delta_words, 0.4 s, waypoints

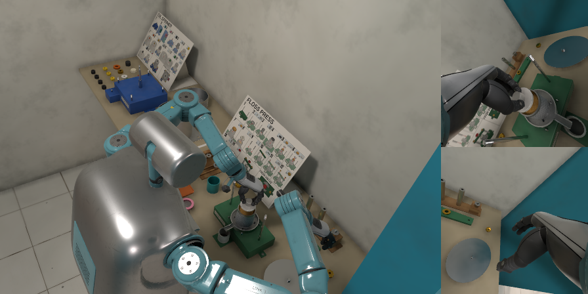R 366 986 659, 0 100 -2, 100 0 5, 80, tips 15 -1 124, 24 94 125, 7 94 125. L 210 1090 897, -1 100 1, -100 -1 -5, 17, tips 15 -30 124, 24 -62 125, 7 -62 125. Base. Camera 1264, 7 68 73, 100 -10 0

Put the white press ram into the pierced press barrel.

Rt500500500i500500500m500500500 L down 26 close 15t501487496i499507498m500505498
